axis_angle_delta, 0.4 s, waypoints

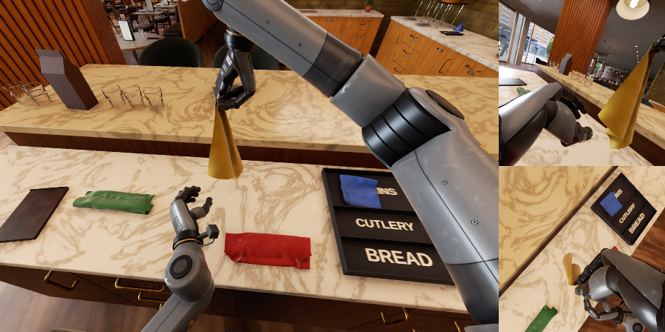R 608 125 395, -3 71 -71, 3 -71 -71, 0, tips 16 42 124, 24 50 125, 6 47 124, -13 48 121. L 450 177 174, 86 -25 -44, -39 -88 -27, 26, tips 17 -25 124, 25 -68 125, 6 -68 125, -14 -68 121. Base. Head 6 46. Camera 131 9 644, 69 7 -72, 10 -100 0

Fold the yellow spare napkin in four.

right position: 0.0 -1.8 0.0; rotation: -0.01 0.14 0.99 2.8; gripper: 0.0; thumb: 0.5 3.1 -1.5; index: -0.2 -1.9 -0.9; middle: 0.0 -0.8 -0.4; ring: 0.0 0.0 0.0
left position: -0.1 0.2 0.2; rotation: -0.04 -0.12 -0.99 8.5; gripper: 2.6; thumb: 0.0 0.0 0.0; index: 0.0 0.0 0.0; middle: 0.0 0.0 0.0; ring: 0.0 0.0 0.0
base: 0.0 0.0 0.0
